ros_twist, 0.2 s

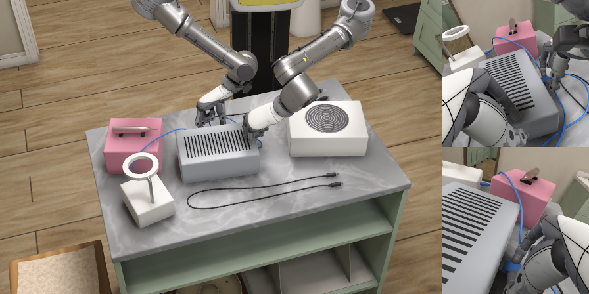R 599 -242 38, 32 -2 -95, 3 -100 3, 3, tips 17 37 122, 20 64 123, 7 48 67, -11 47 60. L 683 -115 102, -34 -1 -94, -18 98 5, 7, tips 16 -34 134, 17 -67 135, 7 -47 80, -11 -43 72. Base. Camera 2025 -299 1338, -72 4 -69, 8 100 -3

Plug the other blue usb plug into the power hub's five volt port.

right_twist: {linear: {x: 0.008, y: 0.001, z: -0.004}, angular: {x: 0.00, y: 0.00, z: 0.00}}
right_gripper: {position: 0.000}
right_thumb: {thumb_x: 0.000, thumb_y: 0.000, thumb_z: 0.000}
right_index: {index_x: 0.000, index_y: 0.000, index_z: 0.000}
right_middle: {middle_x: 0.000, middle_y: 0.000, middle_z: 0.000}
right_ring: {ring_x: 0.000, ring_y: 0.000, ring_z: 0.000}
left_twist: {linear: {x: 0.000, y: 0.000, z: 0.000}, angular: {x: 0.00, y: 0.00, z: 0.00}}
left_gripper: {position: 0.010}
left_thumb: {thumb_x: 0.000, thumb_y: 0.000, thumb_z: 0.000}
left_index: {index_x: 0.000, index_y: 0.000, index_z: 0.000}
left_middle: {middle_x: 0.000, middle_y: 0.000, middle_z: 0.000}
left_ring: {ring_x: 0.000, ring_y: 0.000, ring_z: 0.000}
cmd_vel: {linear: {x: 0.000, y: 0.000}, angular: {z: 0.00}}
